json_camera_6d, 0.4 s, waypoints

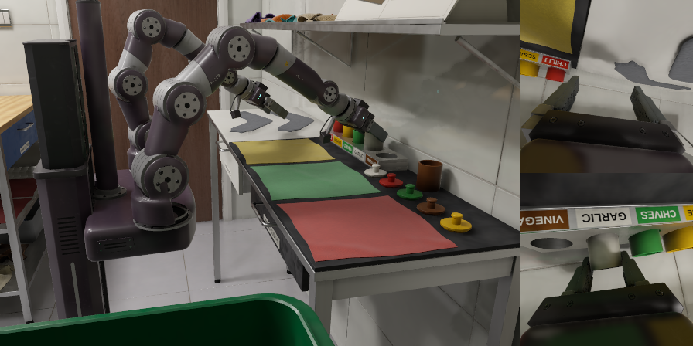R 317 -109 1251, 73 42 55, -47 -27 84, 51. L 53 -207 1519, 72 43 55, -48 -27 83, 94. Base. Camera 1208, 0 -95 -31
{"right": {"position": [0.317, -0.109, 1.251], "rotation": [-0.498, 0.867, 0.000, -0.474, -0.272, 0.837], "gripper": 0.051}, "left": {"position": [0.053, -0.207, 1.519], "rotation": [-0.506, 0.862, -0.013, -0.481, -0.270, 0.835], "gripper": 0.094}, "base": [0.000, 0.000, 0.000]}

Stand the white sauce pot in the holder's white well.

{"right": {"position": [0.317, -0.100, 1.254], "rotation": [-0.498, 0.867, 0.000, -0.474, -0.273, 0.837], "gripper": 0.045}, "left": {"position": [0.053, -0.207, 1.519], "rotation": [-0.506, 0.862, -0.013, -0.481, -0.269, 0.835], "gripper": 0.094}, "base": [0.000, 0.000, 0.000]}
